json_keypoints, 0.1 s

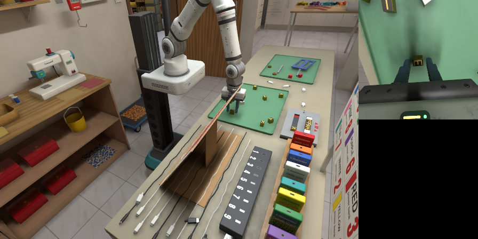R 462 -97 32, 1 0 -100, 100 8 1, 34. Base. Camera 737 -964 642, -47 65 -59, 84 53 -9
{"arm": {"points": [461.6, -97.3, 151.5, 435.2, -99.5, 31.3, 489.4, -94.9, 31.7]}, "base": [0.0, 0.0, 0.000]}

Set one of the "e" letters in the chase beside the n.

{"arm": {"points": [461.5, -96.2, 146.7, 435.0, -99.6, 26.6, 489.2, -94.6, 26.9]}, "base": [0.2, 0.0, 0.000]}
